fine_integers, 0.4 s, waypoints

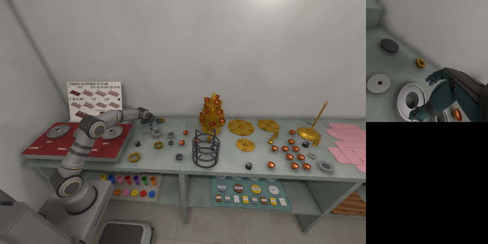R 593 -260 935, 0 0 -100, 93 -38 0, 71, tips 13 -2 104, 18 82 106, 3 81 105. Base. Camera -298 -568 1678, 78 9 -61, 8 -100 -4
59325,-26005,93461,26076,17517,-5,7093,1252,-192,10440,1807,8180,10556,315,8142,10529,0,0,0

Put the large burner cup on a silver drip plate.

59221,-26221,91500,26121,17445,-1,8051,1255,-1541,10092,1805,9408,10214,317,9469,10266,1,6,-1
